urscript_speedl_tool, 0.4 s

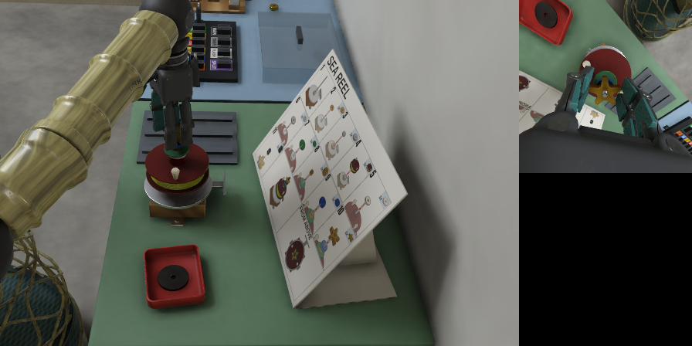R -123 697 889, 0 100 0, -47 0 88, 49. Camera 881, 4 67 74, 100 -6 0

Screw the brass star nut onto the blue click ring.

speedl(in_tool([-0.002, 0.005, 0.004, 0.00, 0.00, 0.70]), a=5)
rq_move(165)
